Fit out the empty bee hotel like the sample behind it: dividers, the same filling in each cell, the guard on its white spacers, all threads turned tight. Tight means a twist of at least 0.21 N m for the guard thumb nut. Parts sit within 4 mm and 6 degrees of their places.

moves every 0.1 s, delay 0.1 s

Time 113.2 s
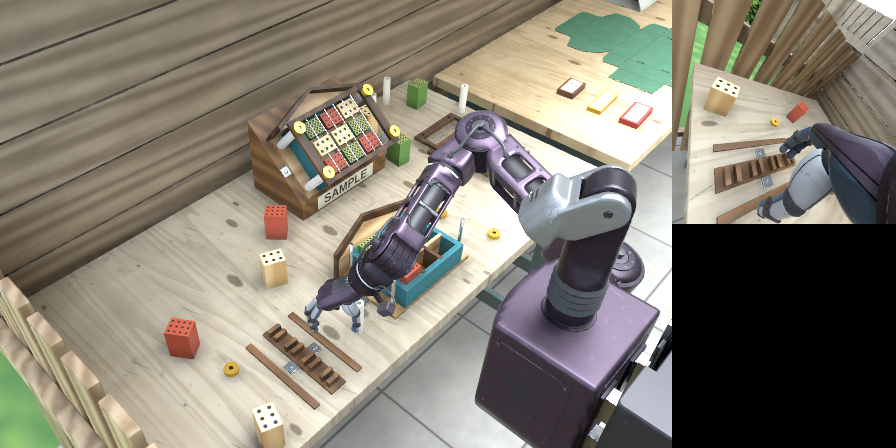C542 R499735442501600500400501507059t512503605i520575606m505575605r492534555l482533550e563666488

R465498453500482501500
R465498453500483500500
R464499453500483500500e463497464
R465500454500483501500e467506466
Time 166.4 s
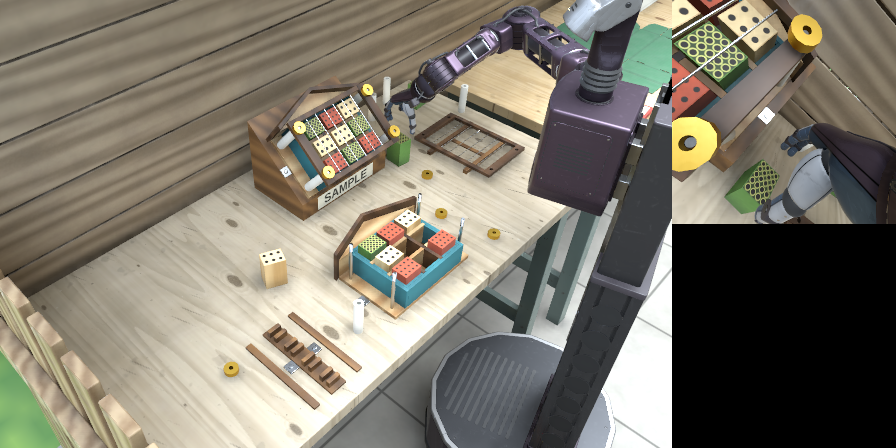C542 R540738610500600500433500574068t512499605i520580605m506580605r492534555l482533550e611681631

R501513499
hold
Re493479497
hold
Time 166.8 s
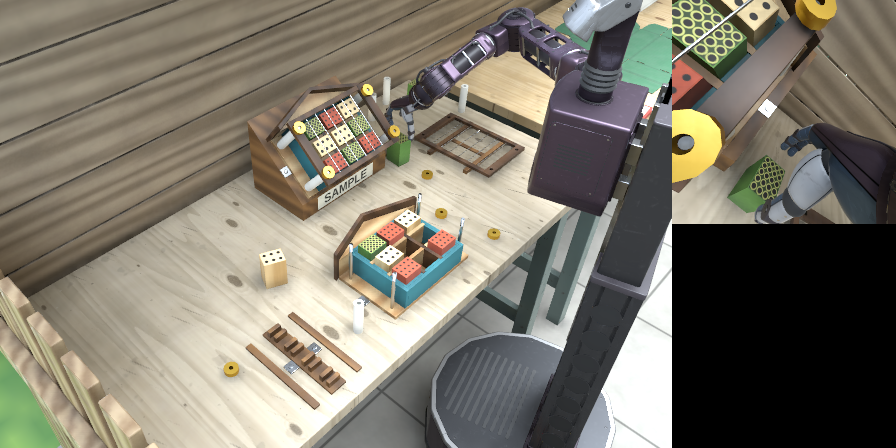C542 R540742610500600500437500578068t512499605i520580605m506580605r492534555l482533550e609683630

hold
R500508499t500505500i500494500m500495500
R500516499e494494498
R500520498i500494500m500495500e491491497
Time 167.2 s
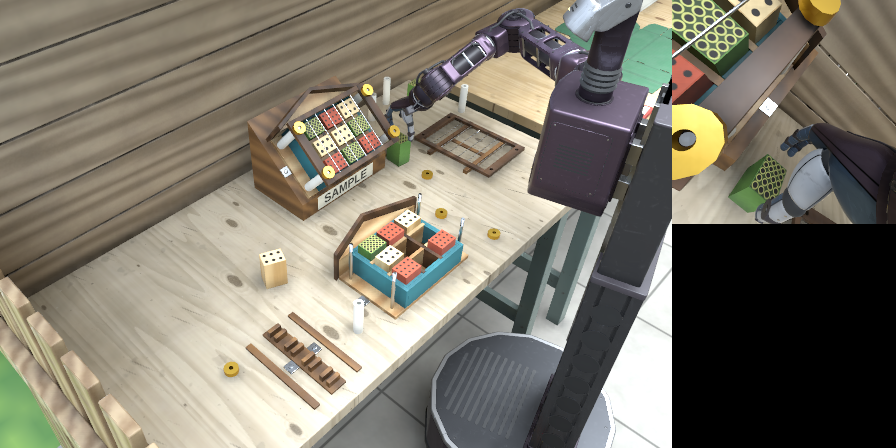C542 R540744610500600500437500578064t513501605i520577605m506578605r492534555l482533550e609683630

R500516499t500504500i500494500m500495500e491490497
R501511498t500504500i500494500m500495500
Rt500504500i500494500m500495500
Rt500504500i500495500m500495500
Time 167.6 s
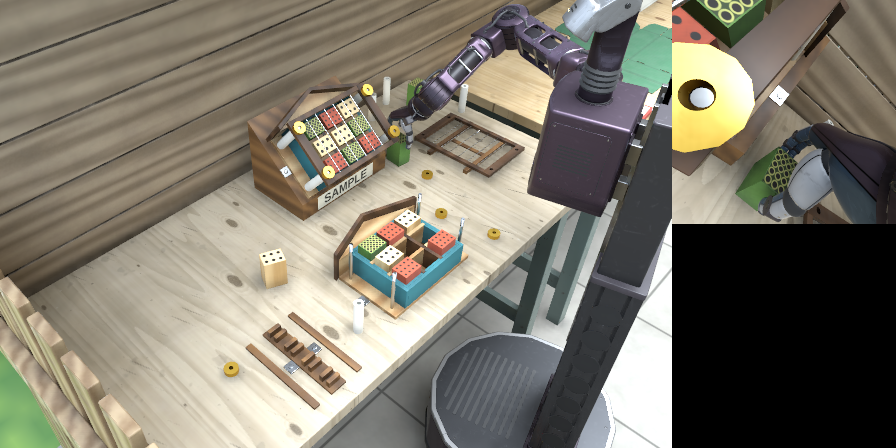C542 R540750610500600500437500578052t513506605i520570605m506572605r492534555l482533550e606680629

Rt500504500i500495500m500495500
Rt500504500i500495500m500495500
Rt500499500i499500500m500495500
Rt500504500i499499500m500499500
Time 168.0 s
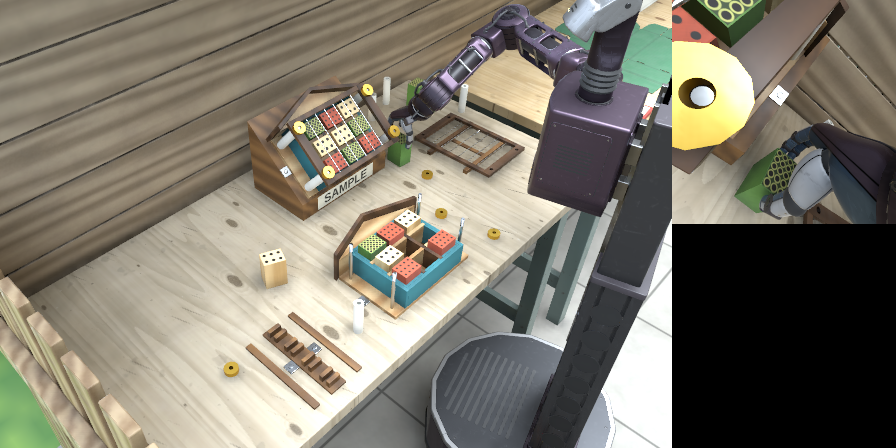C542 R540750610500600500437500578046t512507605i520566605m506567605r492534555l482533550e606680629

Rt501512499i499496499m500497499r500500499l500500498
Rt501520498i500492499m499494499r500500497
R500497499501499500500t501520497i500491499m499492498l501500498
R500486499501497500500i499489499m499490498l501500498
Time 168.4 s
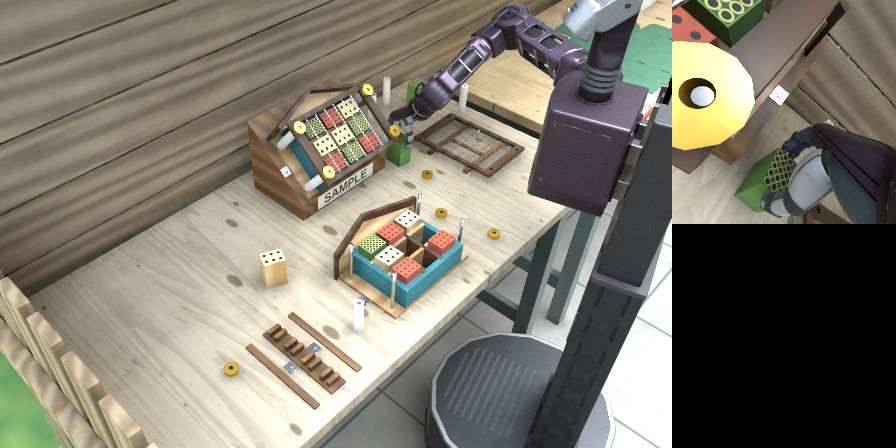C542 R540750610500600500437500578044t513509605i520566605m505567605r492534553l482533548e606680629

R500473499500494500500m500490498r500500498e507473502
R500457499500488500500r500500498l500500498e514464503
R500446499500483500500t501519497r500500498l500500498e522465504
R501441498500480500500e528469504
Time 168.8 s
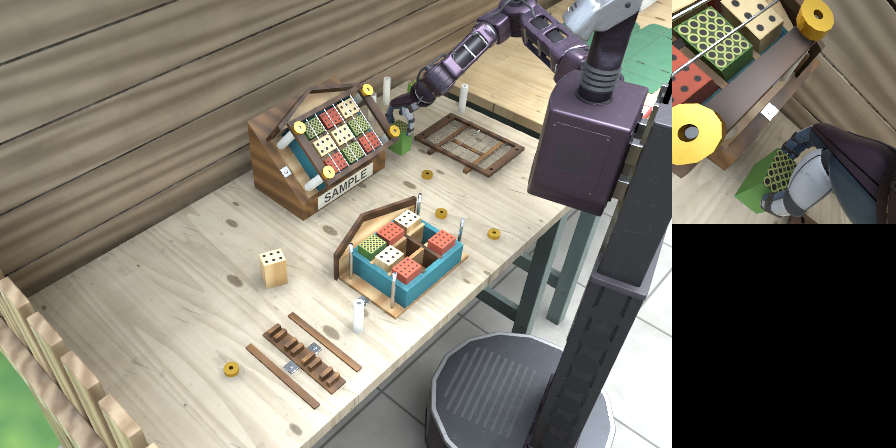C542 R540738610500600500428500570044t512509604i519566605m505566605r492533551l483533546e608672629

R501441498500479500500r500500498l500500498
R500443496500479500500
R500445492500479500500
R501454485500479500500
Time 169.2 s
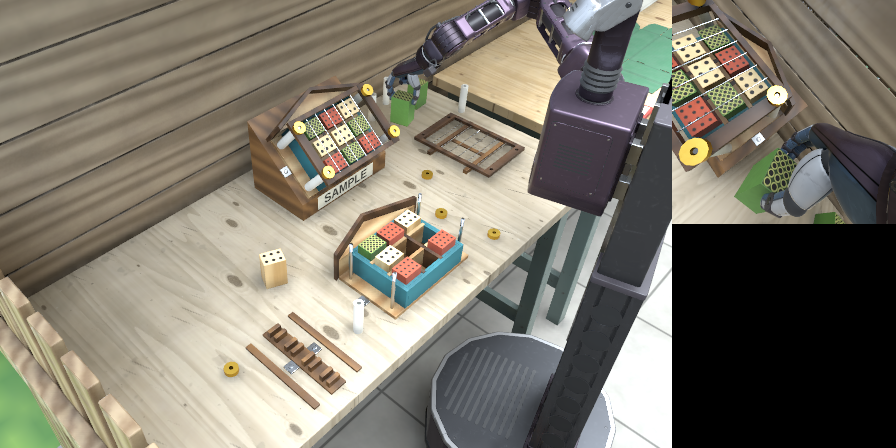C542 R540715609500600500412500547044t512509604i519566605m505566605r492533549l482533544e619661630

R502464476500479500500r500501499l500501499
R503474465500479499500
R503482456500479499500
R504491448500479500500
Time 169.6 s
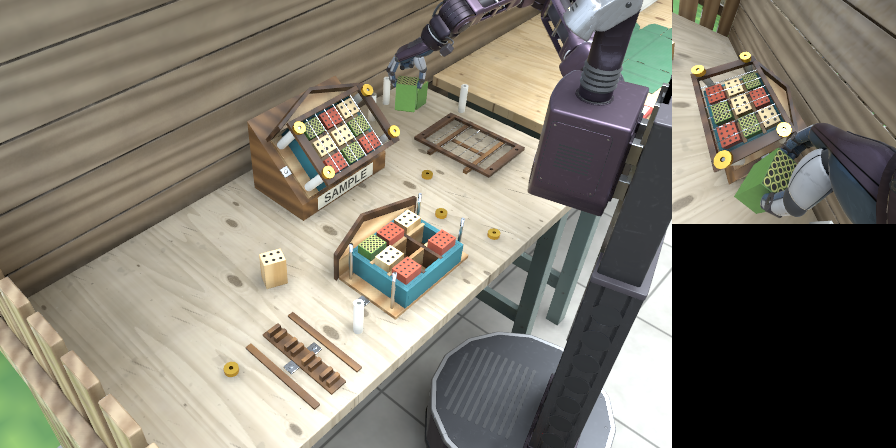C542 R541702599500600500402500520044t512509604i519566605m505566605r492534548l482534544e622656630

R505497443500479500500r499501499l500501499
R505500440500479500500
R505500440499479500500e475490488
R505500440499479499500
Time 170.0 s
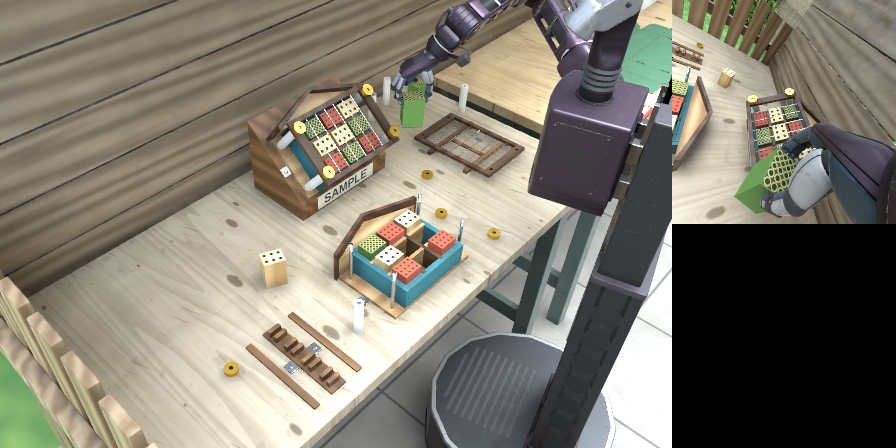C542 R543700577500600501400500491044t512509604i519566605m505566605r491535547l482535543e615653627

R505500440500479499500
R505500439500479500500
R505501440499479500500
R506500439499479500500e465493475
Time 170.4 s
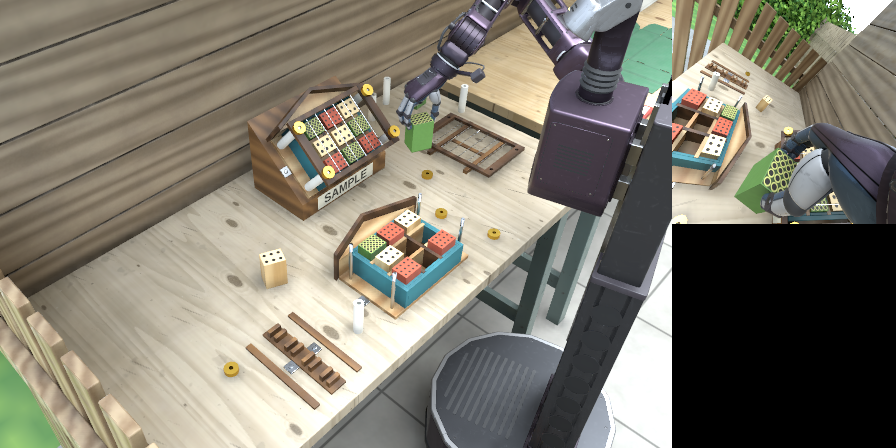C542 R544700553500600501407500463044t512509604i519566605m505566605r491535547l482535543e603649620

R505501441499479500500e465493472
R505504444500479500500
R504511450499480500500
R503524458499484500500
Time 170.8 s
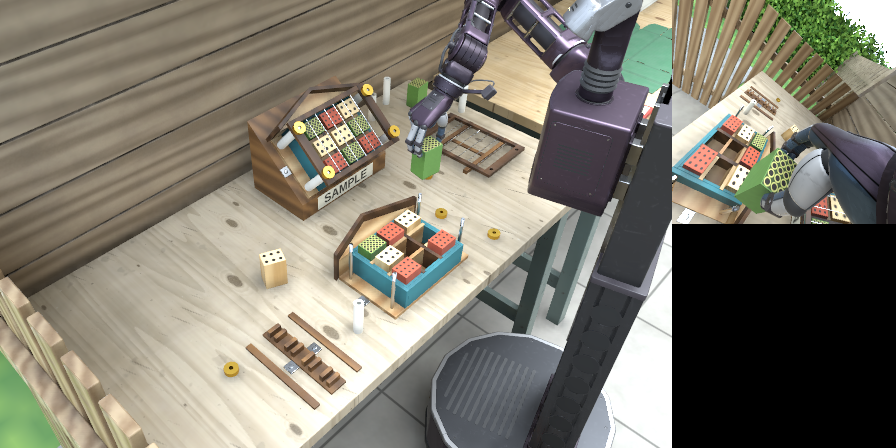C542 R547701531500600501422501438044t512509604i519566605m505566605r491535547l482535543e589646609

R503536467499490500500
R502547479500495500500
R501552489
R501545496
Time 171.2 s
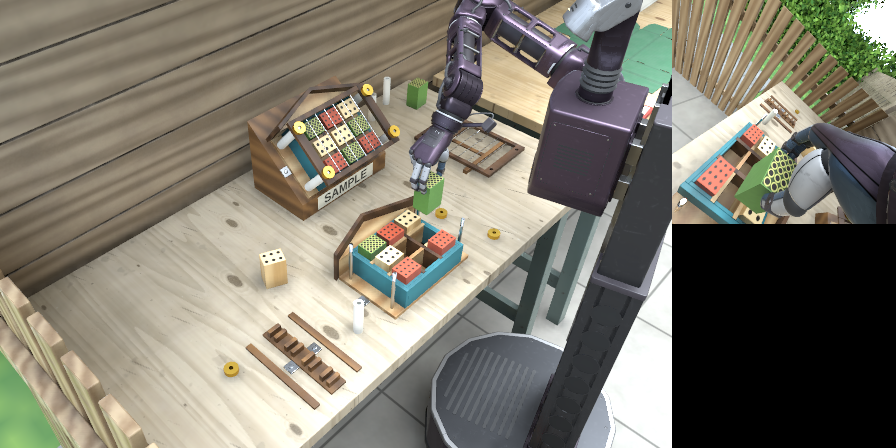C542 R547714520500600501430501429044t512509604i519566605m505566605r491535547l482535543e577654601

R501532499e492524498
R501516500
hold
hold
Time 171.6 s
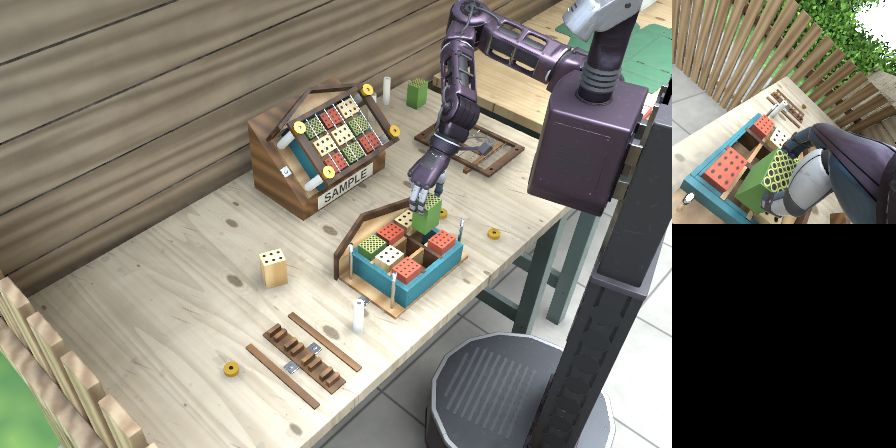C542 R548728519500600500430500428044t512509604i519566605m505566605r491535547l482535543e573664600

hold
R500500499
R500501499
R499509498499500500500
R499518498499501500500
R499522498
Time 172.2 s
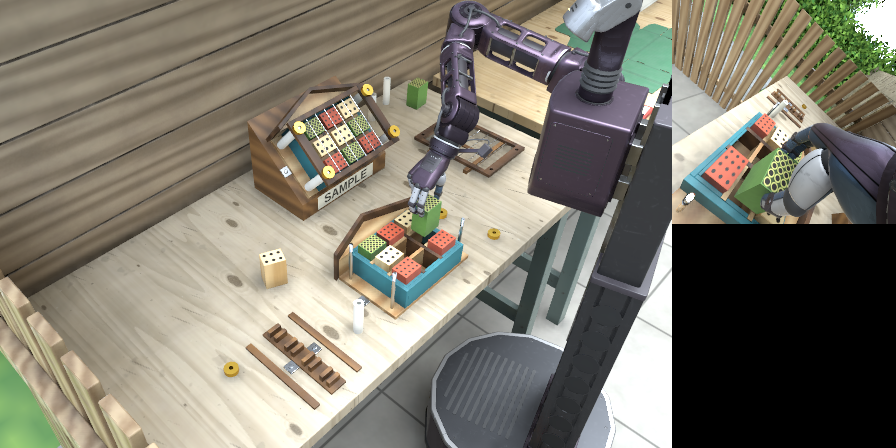C542 R547730519500600500430500428044t512509604i519566605m505566605r491535547l482535543e572666600

R500522498500501500500
R500527499
R500532499
R500529499
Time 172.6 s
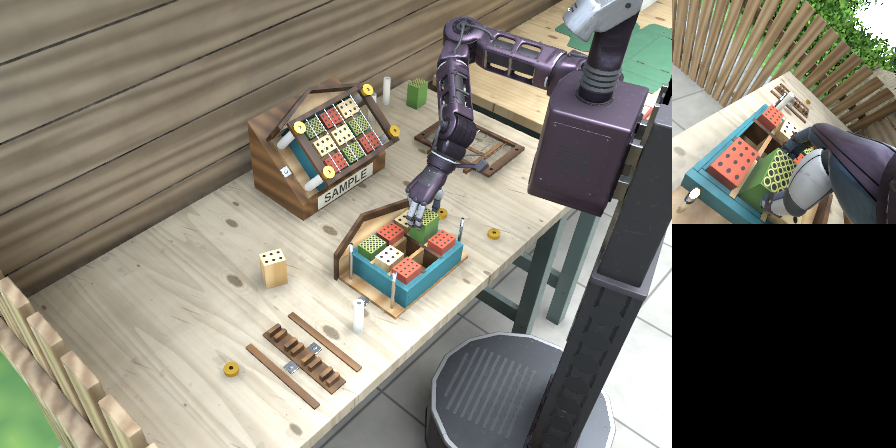C542 R547740519500600499429500429044t512509604i519566605m505566605r491535547l482535543e571675600

R501521499
R501510499500500500500
hold
R500500499
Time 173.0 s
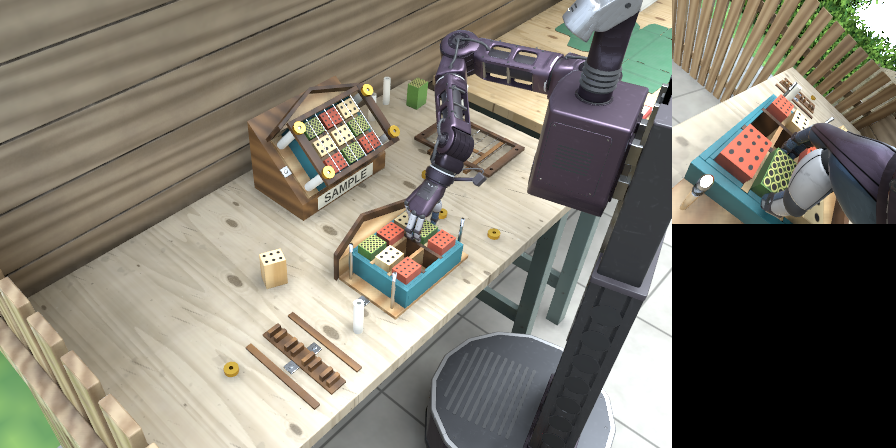C542 R547747519500600499429500429044t512509604i519566605m505566605r491535547l482535543e571683600

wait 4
R500501500
hold
hold
hold
R500502499t500510499i500495499m500495499r500501500
Rt500501500i500499500m500499500r500500499
Rt500498500i500502500m500502500r500499500
R500499499t500496500i500504500m500504500r500499500e499494500
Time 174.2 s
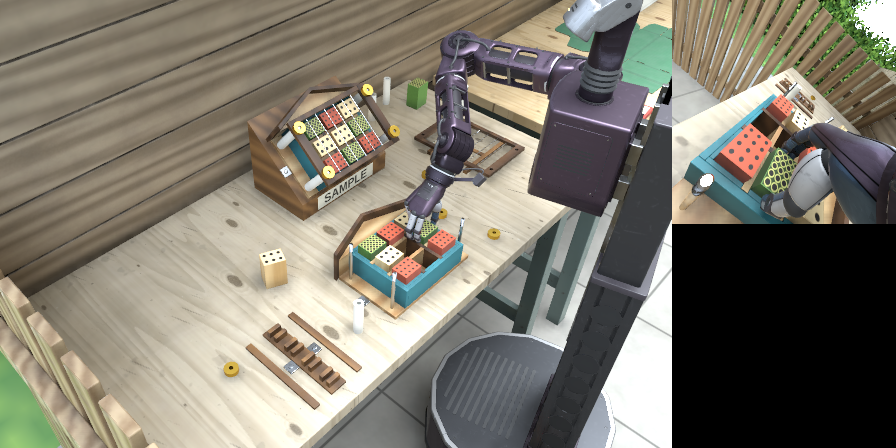C542 R547748519500600499429500429046t512508604i520566605m506566605r491535547l482535543e571683600

R500488499500501500500t500494500i500509500m500509500r500500501l500500501
R501476501500502500500t500494500i500508500r500501504l500498504
R501467512500508500500t500498500m500505500r500499504l500499503
R502464526500514500500i500501500r500499503l501498505
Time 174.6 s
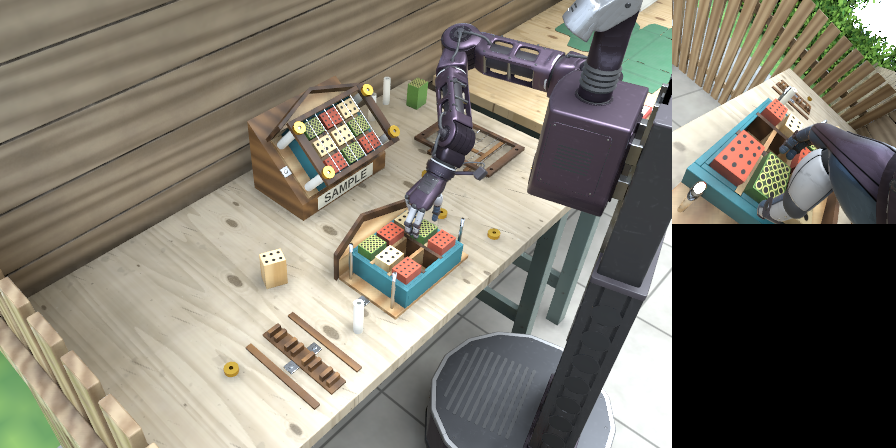C542 R547742519500600499428499431060t512502604i520575605m506575605r491535549l481534545e571679600

R503473541500517500500t500502500r500499505
R504485551500516500500l501499503e536486538
R505494558500514499500e544491540
R505498559501513499500l500500501e548495539
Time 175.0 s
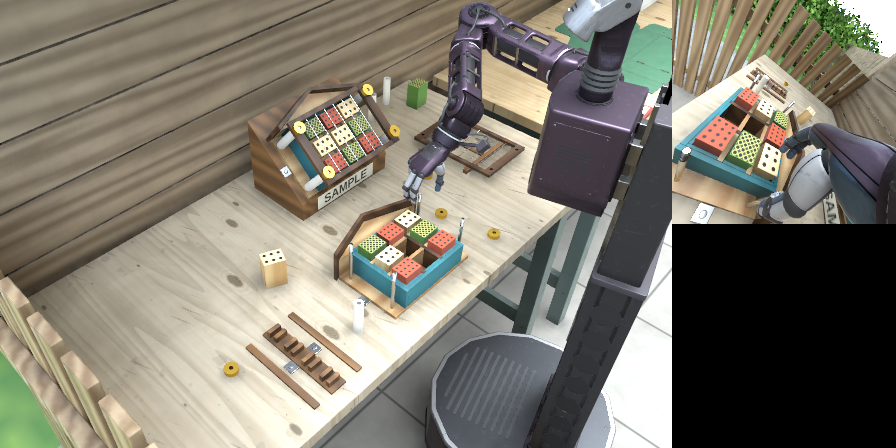C542 R548732537500600499414499448059t512503604i520575605m506575605r492534554l482532549e581671612

R506500559501513499500r500500501l500500501e550498534
R508501558501514500500e553499531
R509500558501515500500e555499527
R511500558501515500500e557500522
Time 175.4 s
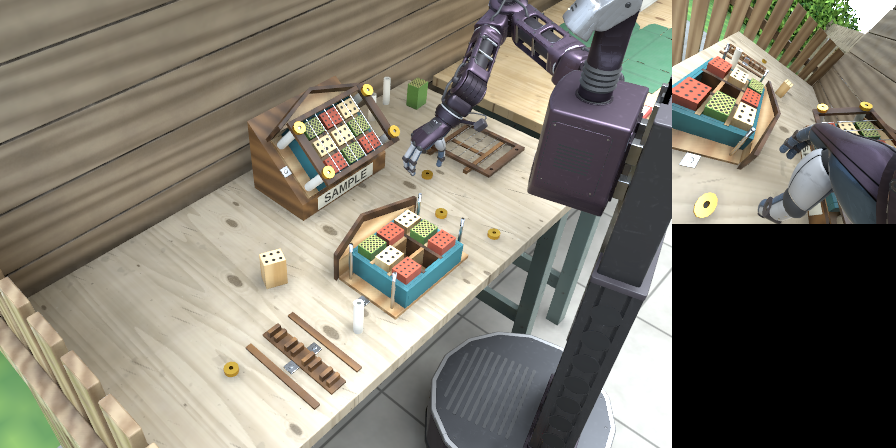C542 R550732558500600499407500463059t512504604i520575605m506575605r492534555l482532550e601670626

R513500557501515500500e557501517
R514500557500516500500
R517499557500517499500
R519500555501517499500
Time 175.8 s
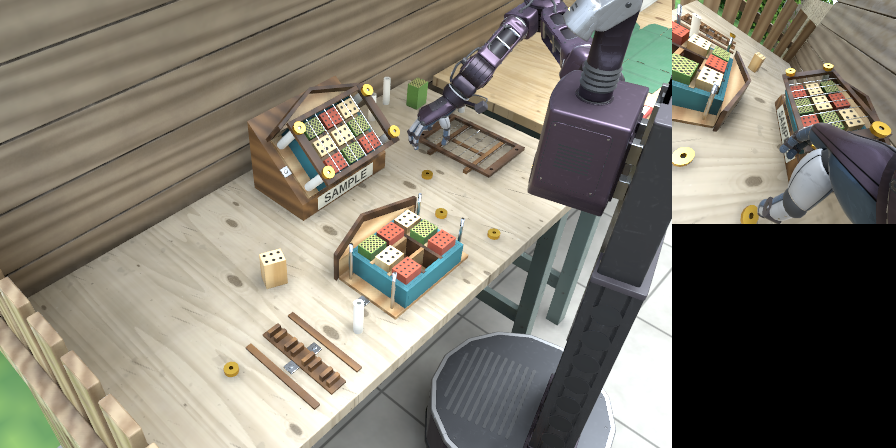C542 R556732584500600498401499486059t512504604i520575605m506575605r492534555l482532550e624671633

R522500555501517500500
R525500553501517500500
R528500552501518500500
R531500551501517499500
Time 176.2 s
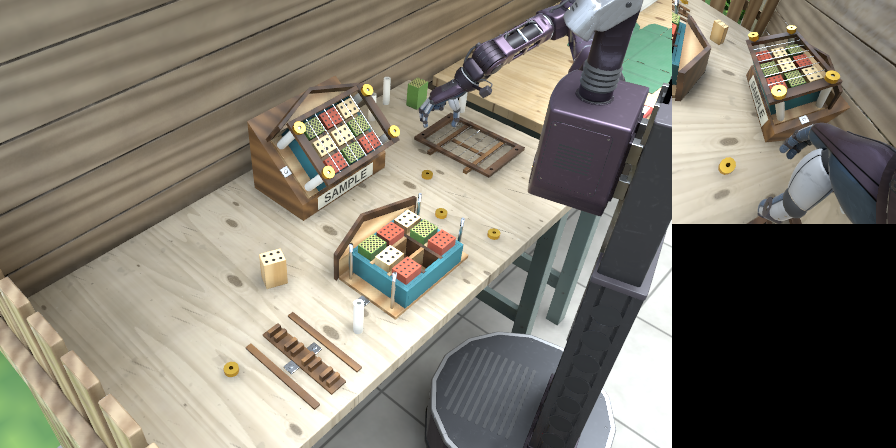C542 R565732606499600499400500509059t512504604i520575605m506575605r492534555l482532550e646675634

R533500550500516499500
R535499549500516499500
R536499547501516500500
R537500545501515500500e537516479
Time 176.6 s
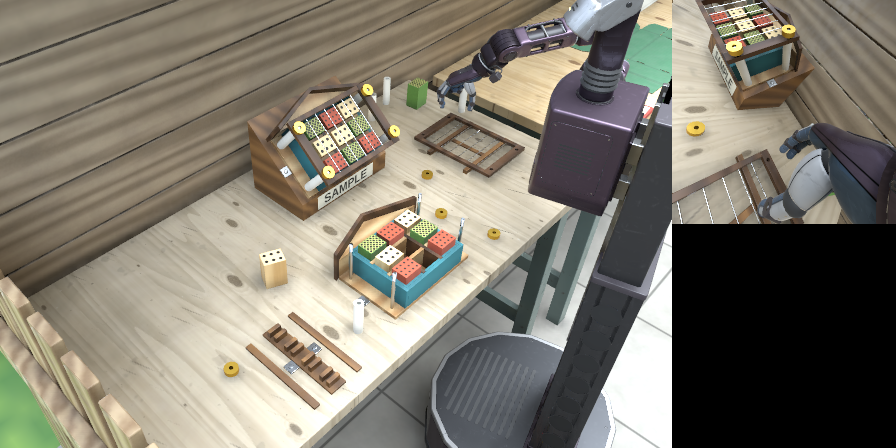C542 R579732626500600499405500531059t512504604i520575605m506575605r492534555l482532550e665680628

R538500544501514500500e534518479
R540500544500514499500
R541500543500513499500
R542501542501513499500
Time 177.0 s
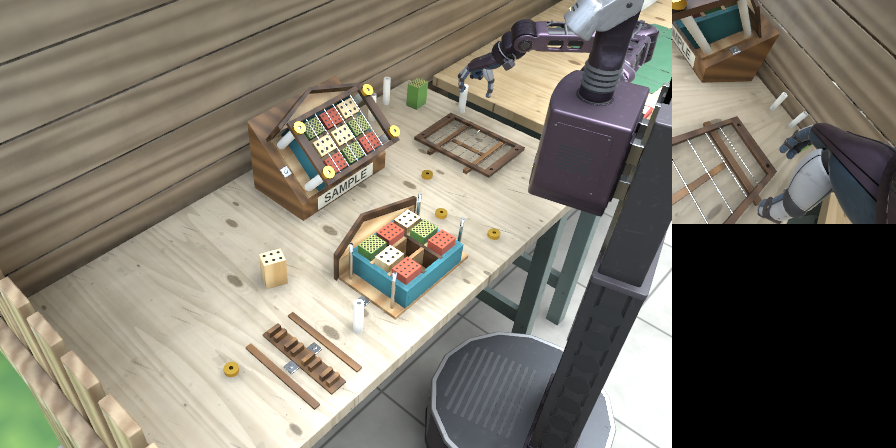C542 R594732644500600499413500549059t512504604i520575605m506575605r492534555l482532550e679686620

R540505541501514500500
R537511537501515500500e513509487
R526517526501511499500
R514520514
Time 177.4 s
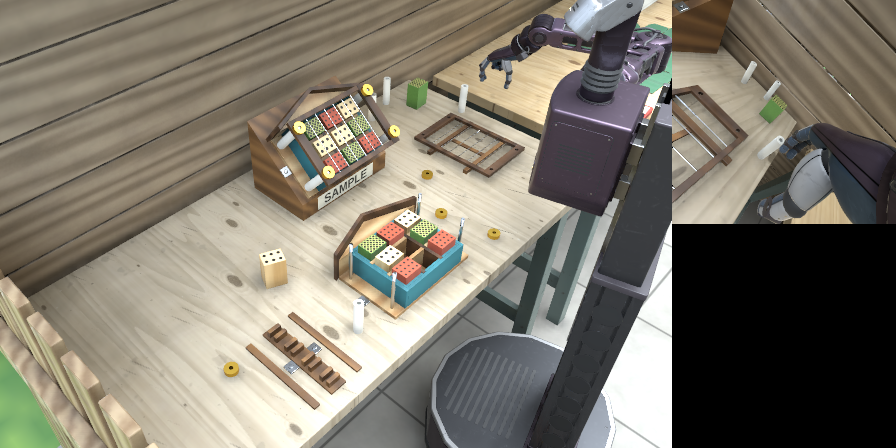C542 R610735660499600499424500565059t512504604i520575605m506575605r492534555l482532550e687689614

R505514505
R501505501500500500500
hold
hold
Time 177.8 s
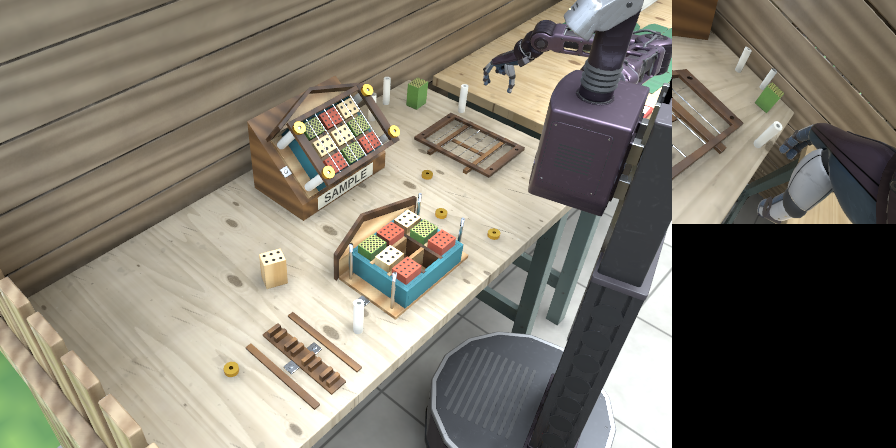C542 R613740662500600500425500566059t512504604i520575605m506575605r492534555l482532550e688690613

R499500499
hold
hold
R498499499
hold
R498500499
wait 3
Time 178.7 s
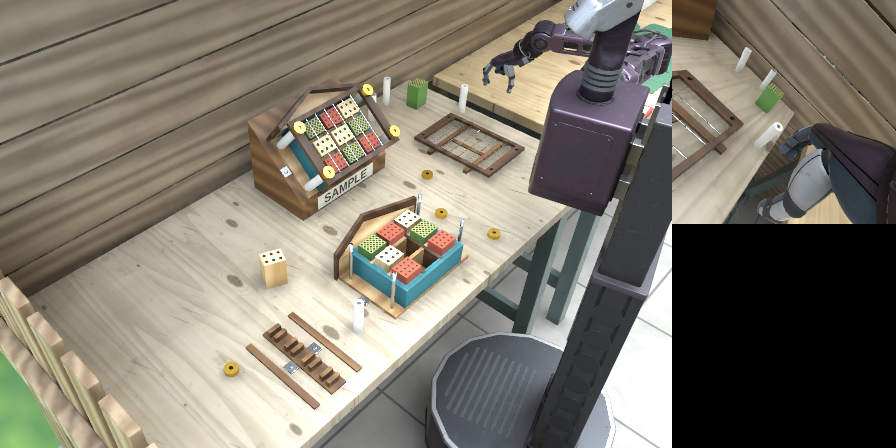C542 R612740662500600499425500566059t512504604i520575605m506575605r492534555l482532550e687690613

B499500503
B496500513
B492500528
B487499542
B484498553
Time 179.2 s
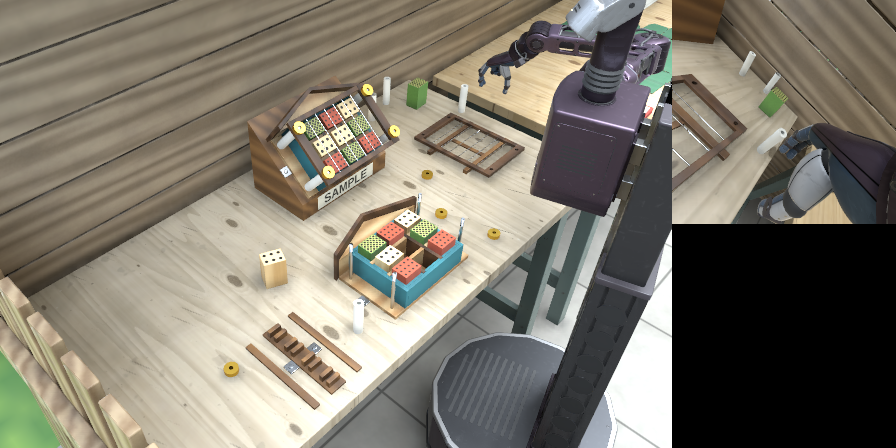C542 R609740661500600499423500564059t512504604i520575605m506575605r492534555l482532550e685690615

R500499499 B481498563
B479498571
B478498574
B478498574
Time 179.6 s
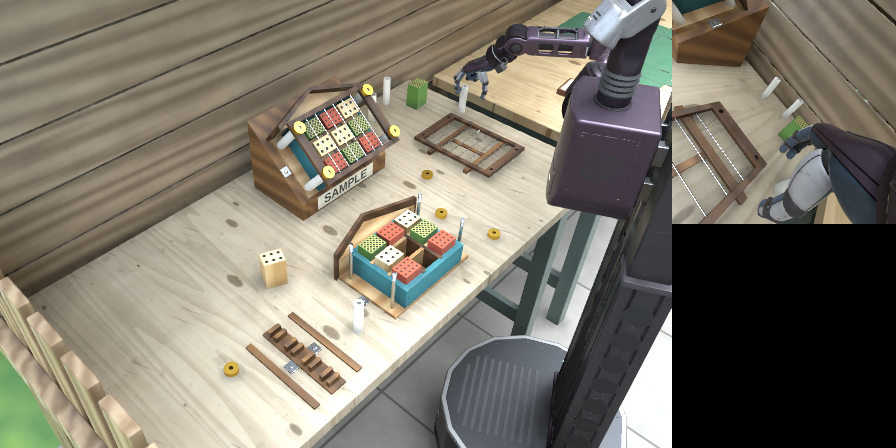C542 R589740651500600499412500548059t512504604i520575605m506575605r492534555l482532550e673690620

B478498572
B480498566
B483499557
B487499546
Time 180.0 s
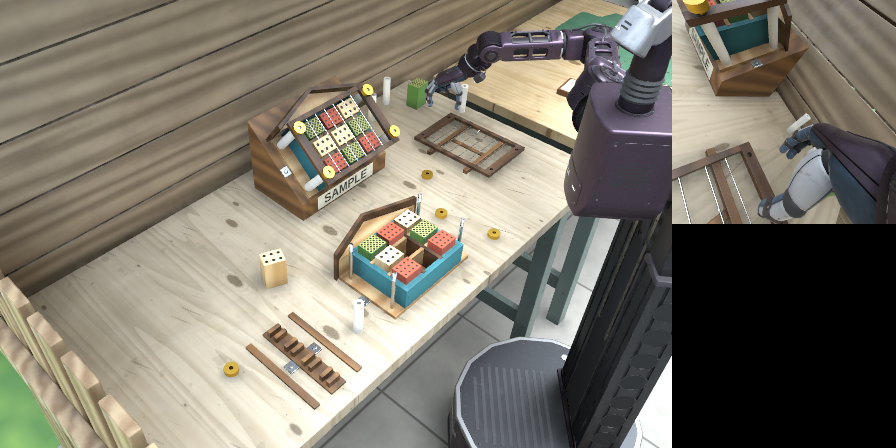C542 R569740635500600499404500528059t512504604i520575605m506575605r492534555l482532550e658690623

B490499534
B494500520
hold
hold
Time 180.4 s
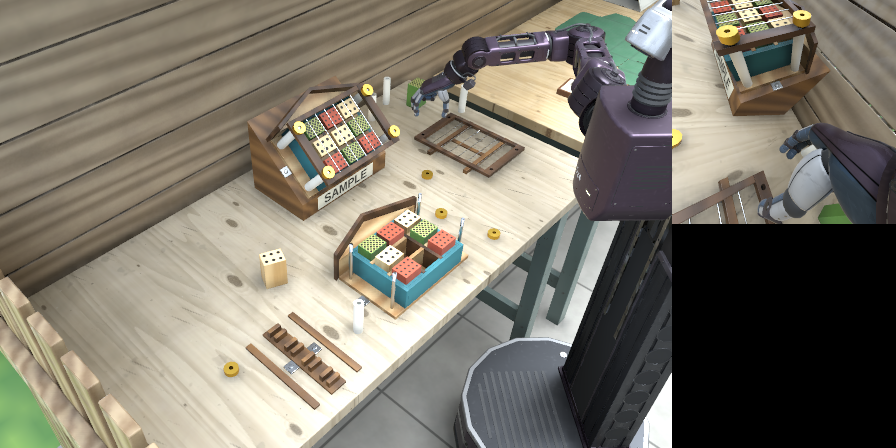C542 R561740627500600499402500518059t512504604i520575605m506575605r492534555l482532550e650690623

hold
hold
hold
hold
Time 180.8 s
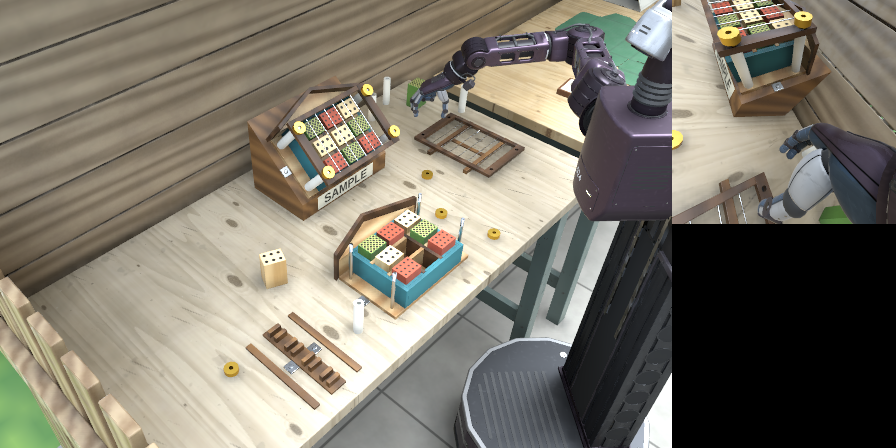C542 R561740626500600499402500518059t512504604i520575605m506575605r492534555l482532550e650690623

hold
R499498512500504500500
R498496527500508500500
R498495543500512500500
R497494552501515500500e490498502
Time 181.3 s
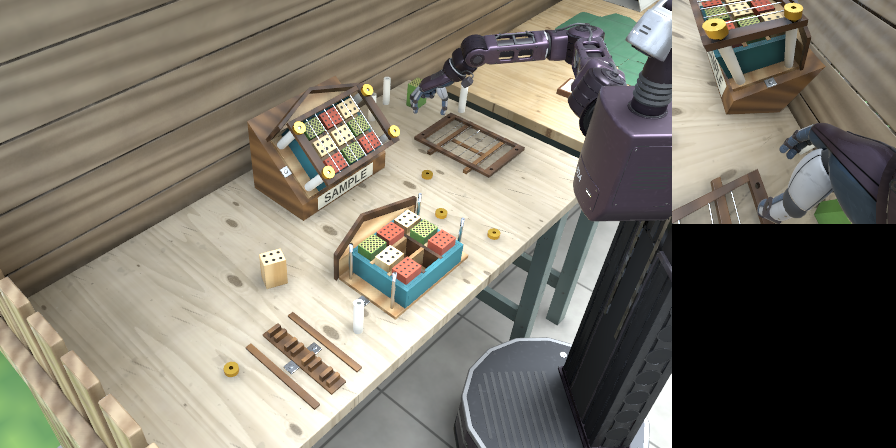C542 R560740629500600499402500521059t512504604i520575605m506575605r492534555l482532550e650690623

R497493558501516500500e485497503
R497492559501517500500e482496503
R497492559501517500500
R497493559501517500500
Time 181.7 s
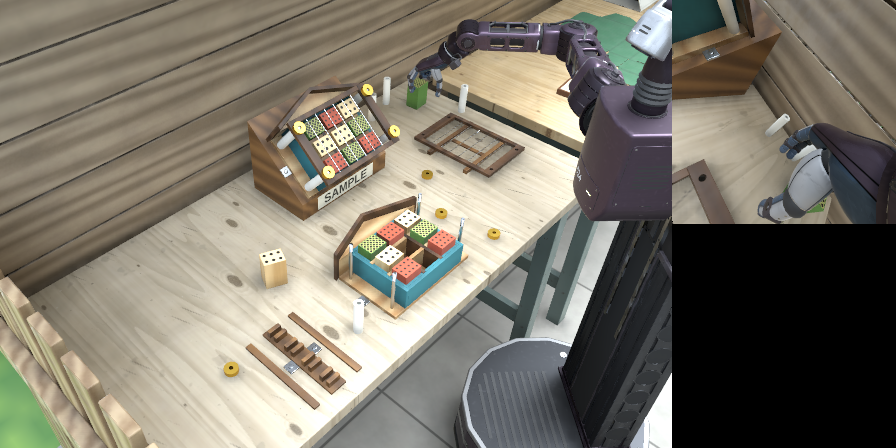C542 R559737653500600499410501543059t512504604i520575605m506575605r492534555l482532550e644688624

R497500556501517500500
R497507550501515500500
R498514533502510500500
R499517516
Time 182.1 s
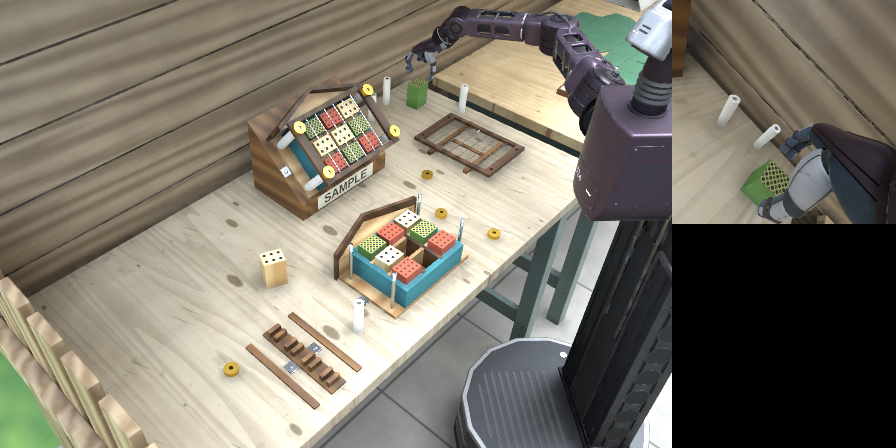C542 R558737676500600498421501562059t512504604i520575605m506575605r492534555l482532550e632683625

R501513504
R501505500
hold
hold
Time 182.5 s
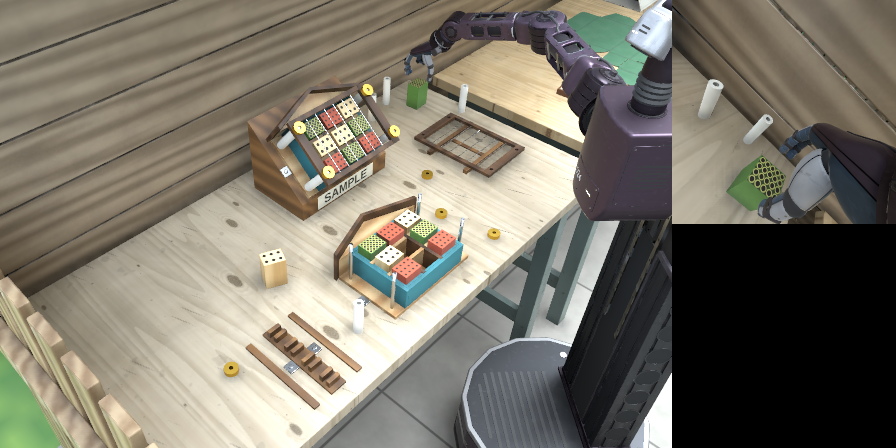C542 R558742680500600500424500564059t512504604i520575605m506575605r492534555l482532550e627682625

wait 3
R501499498
hold
R501498498
hold
hold
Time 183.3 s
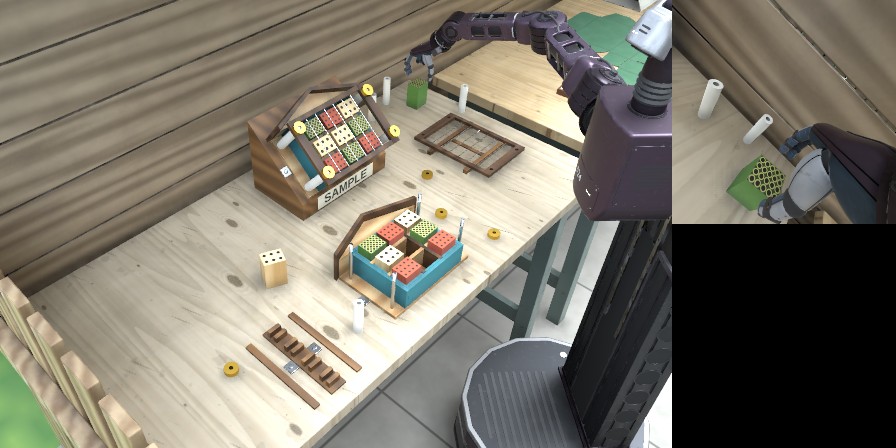C542 R558742680500600500424500564059t512504604i520575605m506575605r492534555l482532550e628682625

hold
R500507498t500506500i500496500m500495500
R500515498
R500520498i500496500m500495500
R500518498500501500500t500505500i500496500m500495500
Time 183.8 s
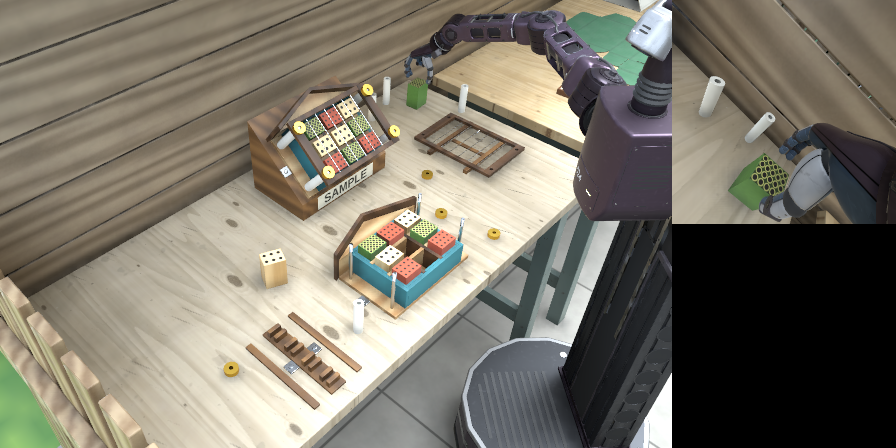C542 R558745680500600500424500564052t512507604i520572605m506572605r492534555l482532550e626682625

R500511498t500505500i500496500m500495500
R501503498i500495500m500495500
R501499498t500504500i500495500m500495500
Rt500504500i500495500m500495500
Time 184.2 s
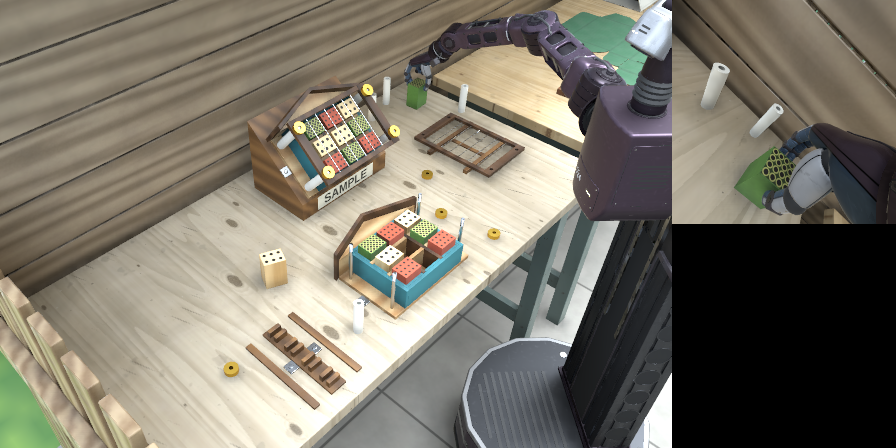C542 R558750680500600500424500565041t512513604i520567605m506566605r492534555l482532550e624682625

Rt500504500i500495500m500495500
Rt500499500i500495500m499500500
Rt500503500i500498500m500498500
Rt501511498i500496499m500495498r500500498l500501499
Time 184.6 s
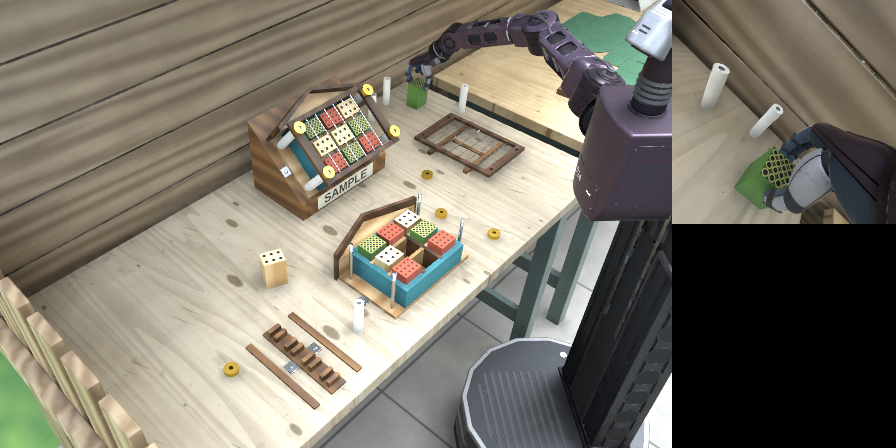C542 R558750680500600500424500565036t512514605i520563606m505563606r492534555l482532550e624682625

Rt502519496i499494498m500492497l501500498
R500497498t502519496i499492498m500491497r500500497
R500485498t501519496i499490498m499490497l501500498
R500471498r500500498l501500498
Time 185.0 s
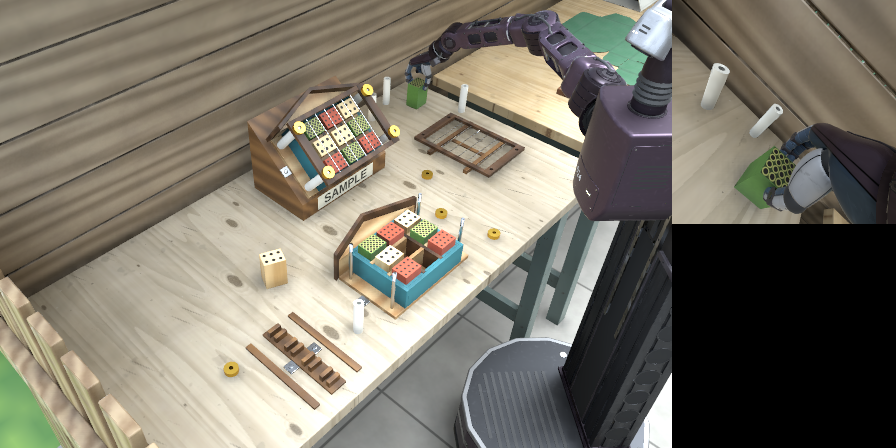C542 R558749680500600500424500565034t513516604i520562605m505562605r492534553l483533548e624682625

R501456497r500500498
R501444497m500491498r500500498l500500498
R501438498
R500438499r500500498l500500498
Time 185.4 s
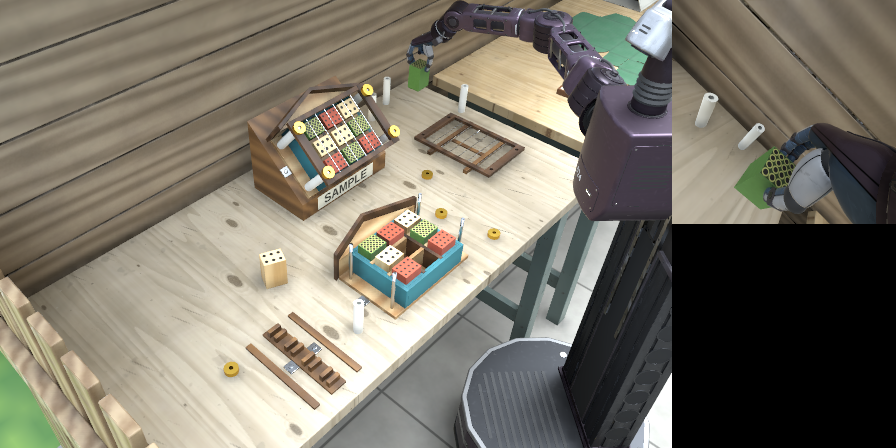C542 R558731680500600500424500565034t513515604i520562605m505562605r492533551l483533546e630682625

R500439499
R499438498
R500438498500501499500r500501498l500501499
R499441497
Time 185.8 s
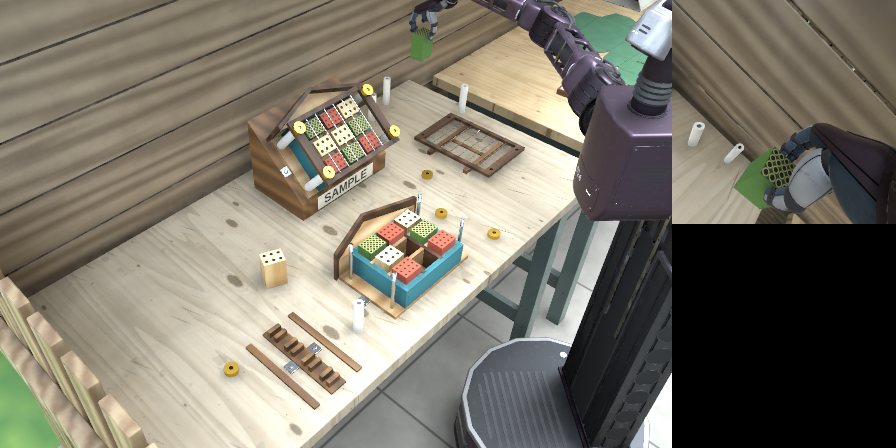C542 R558707680500600500424500565034t513515604i520562605m505562605r492533549l482533544e629679625

R498453495
R496467494500500500500
R495477493
R495479493e491485497
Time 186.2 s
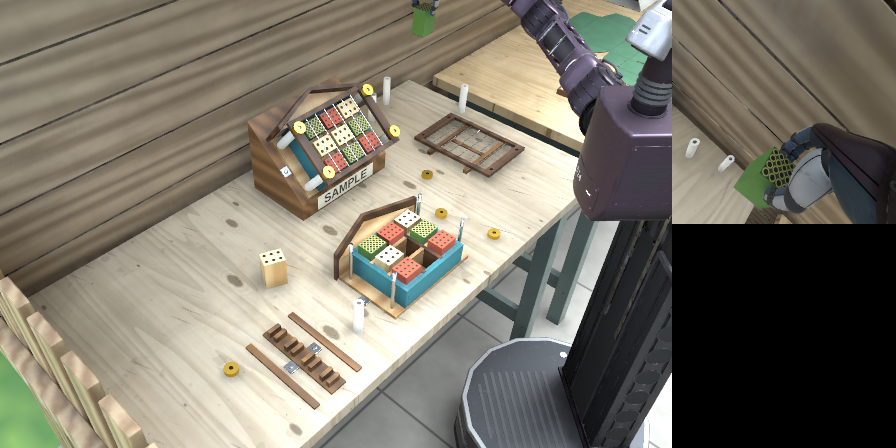C542 R558690679500600500425500566034t513515604i520562605m505562605r492534548l482534544e623674624

R495478493e493481497
R491476485e496479497
R481475471e498479495
R472479458500501500500e497479495
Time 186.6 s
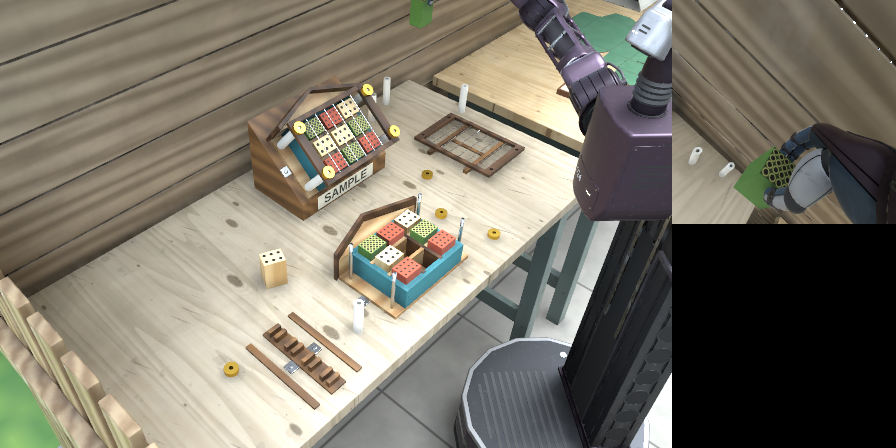C542 R554682675500600500425500566034t512515604i520562605m505562605r492534548l482534544e620667623

R468488451e497484495
R467496448
R468500447500500500500
R469500446
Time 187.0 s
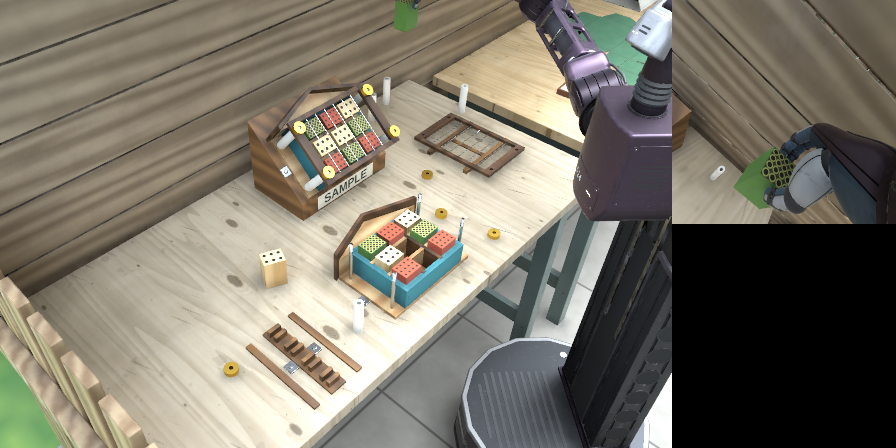C542 R543677659500600500426500567034t512515604i520562605m505562605r492534548l482534544e619661622

R471500444
R473499444e485482490
R475500442
R477499442499501500500
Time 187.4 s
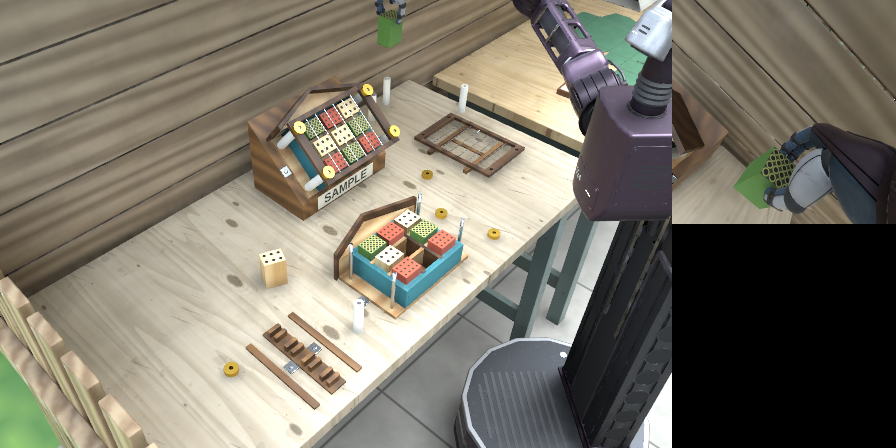C542 R530678635500600501426500567034t512515604i520562605m505562605r492534548l482534544e614655619

R480500440
R482500440e481480483
R486499440e482478481
R489498440e483477479
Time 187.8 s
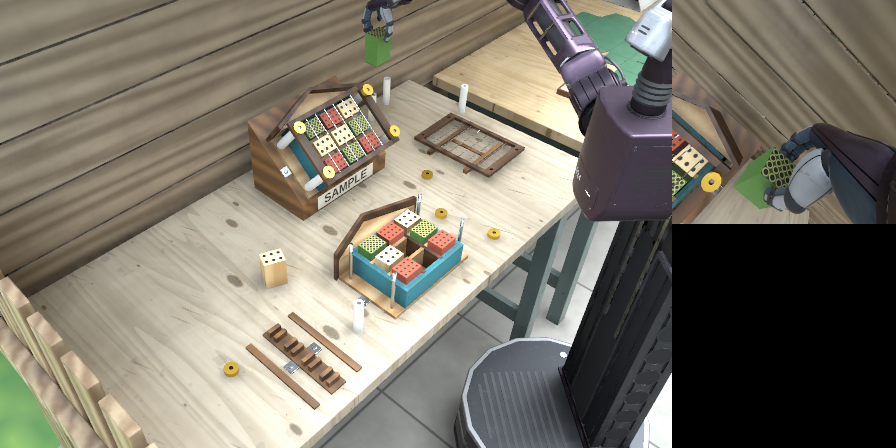C542 R522678612501600500426500568034t512515604i520562605m505562605r492534548l482534544e606648613

R492499438e482478477
R495500438500501500500e483478475
R498500438e484478473
R501499439e486478471
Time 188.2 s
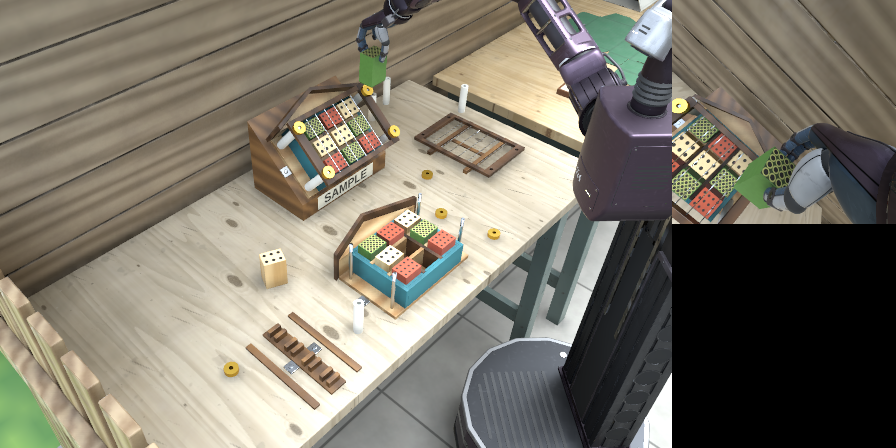C542 R519678590500600500427500568034t512515604i520562605m505562605r492534548l482534544e599638603

R505499438e487479469
R508498438e491476464
R511499438e493474460
R513499439e495475458
